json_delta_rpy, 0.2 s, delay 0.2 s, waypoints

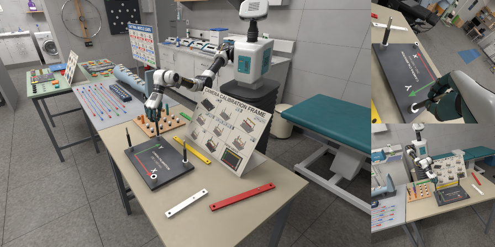R 724 -115 945, 3 0 -100, 94 34 2, 4, tips 18 40 124, 22 60 123, 4 59 122, -10 40 66, -21 39 60. Base. Camera 1256 648 1466, -60 -62 -52, -70 71 -4

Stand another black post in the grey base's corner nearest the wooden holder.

{"arm": {"position": {"x": 0.1, "y": 0.2, "z": -7.2}, "grip": 0.00, "thumb": {"thumb_x": -1.0, "thumb_y": 15.1, "thumb_z": -6.0}, "index": {"index_x": -0.8, "index_y": -7.1, "index_z": -2.6}, "middle": {"middle_x": 0.5, "middle_y": -6.7, "middle_z": -2.9}, "ring": {"ring_x": 0.0, "ring_y": 0.1, "ring_z": 0.4}, "little": {"little_x": 0.3, "little_y": 0.3, "little_z": -0.4}}, "base": {"forward": -0.4, "left": -0.1, "turn_left": -0.1}}
